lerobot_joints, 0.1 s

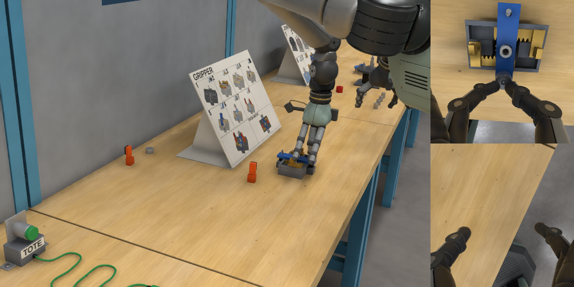R joints 108 41 -123 124 -72 -22 -73, 500 -249 144, 35 -17 -92, -44 -90 0, 89, tips 0 -54 146, 23 103 129, 0 53 147, -23 102 129. L joints 103 16 -126 118 -56 -3 -48, 399 75 72, 0 1 -100, 58 -82 -1, 5, tips 0 13 145, 23 -101 130, 0 -11 146, -23 -103 129. Torso joints 831. Base. Camera -632 969 619, 81 -45 -37, -47 -88 4
{"right_j1.pos": 107.8, "right_j2.pos": 40.5, "right_j3.pos": -123.0, "right_j4.pos": 123.9, "right_j5.pos": -71.8, "right_j6.pos": -22.3, "right_j7.pos": -73.0, "right_grip.pos": 71, "right_thumb_x.pos": 0.0, "right_thumb_y.pos": -53.9, "right_thumb_z.pos": 145.5, "right_index_x.pos": 23.0, "right_index_y.pos": 102.8, "right_index_z.pos": 129.0, "right_middle_x.pos": 0.0, "right_middle_y.pos": 52.8, "right_middle_z.pos": 146.8, "right_ring_x.pos": -23.0, "right_ring_y.pos": 102.5, "right_ring_z.pos": 129.1, "left_j1.pos": 102.8, "left_j2.pos": 15.6, "left_j3.pos": -126.2, "left_j4.pos": 117.6, "left_j5.pos": -56.0, "left_j6.pos": -3.3, "left_j7.pos": -47.6, "left_grip.pos": 4, "left_thumb_x.pos": 0.0, "left_thumb_y.pos": 12.6, "left_thumb_z.pos": 145.2, "left_index_x.pos": 23.0, "left_index_y.pos": -101.4, "left_index_z.pos": 130.3, "left_middle_x.pos": 0.0, "left_middle_y.pos": -10.6, "left_middle_z.pos": 146.2, "left_ring_x.pos": -23.0, "left_ring_y.pos": -102.7, "left_ring_z.pos": 129.1, "t1.pos": 831.1, "forward.pos": 0.0, "left.pos": 0.0, "turn_left.pos": 0.0}

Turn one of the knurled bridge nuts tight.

{"right_j1.pos": 107.8, "right_j2.pos": 40.5, "right_j3.pos": -123.0, "right_j4.pos": 123.7, "right_j5.pos": -71.7, "right_j6.pos": -22.1, "right_j7.pos": -73.2, "right_grip.pos": 71, "right_thumb_x.pos": 0.0, "right_thumb_y.pos": -53.6, "right_thumb_z.pos": 145.4, "right_index_x.pos": 23.0, "right_index_y.pos": 102.2, "right_index_z.pos": 128.9, "right_middle_x.pos": 0.0, "right_middle_y.pos": 53.1, "right_middle_z.pos": 146.8, "right_ring_x.pos": -23.0, "right_ring_y.pos": 102.7, "right_ring_z.pos": 129.2, "left_j1.pos": 102.2, "left_j2.pos": 15.4, "left_j3.pos": -127.0, "left_j4.pos": 116.8, "left_j5.pos": -55.6, "left_j6.pos": -4.3, "left_j7.pos": -77.8, "left_grip.pos": 4, "left_thumb_x.pos": 0.0, "left_thumb_y.pos": 10.1, "left_thumb_z.pos": 143.3, "left_index_x.pos": 23.0, "left_index_y.pos": -103.6, "left_index_z.pos": 128.0, "left_middle_x.pos": 0.0, "left_middle_y.pos": -11.6, "left_middle_z.pos": 149.2, "left_ring_x.pos": -23.0, "left_ring_y.pos": -102.9, "left_ring_z.pos": 129.4, "t1.pos": 830.6, "forward.pos": 0.1, "left.pos": 0.1, "turn_left.pos": 0.0}
